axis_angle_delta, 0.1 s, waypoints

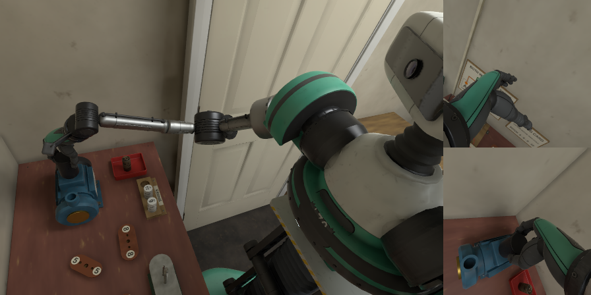R 559 -473 1053, 1 1 -100, 73 -68 0, 42, tips 14 19 124, 24 75 125, 5 77 125, -10 43 56, -22 42 51. L 504 164 1430, 70 -65 -30, -69 -72 -8, 96, tips 15 12 123, 21 -106 124, 4 -106 125, -13 -107 122, -28 -104 102. Base. Camera 419 118 1671, -39 -61 -69, -91 38 18

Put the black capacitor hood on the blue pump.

right position: 0.1 -0.1 -0.4; rotation: -0.01 0.00 -1.00 50.7; gripper: 2.8; thumb: 0.3 3.4 -1.0; index: -0.2 -1.9 -0.4; middle: 0.0 -1.6 -0.5; ring: 0.0 0.0 0.0; little: 0.1 -0.1 0.1
left position: 0.0 -0.1 -0.1; rotation: 0.64 0.71 -0.28 0.1
base: 0.0 0.0 0.0
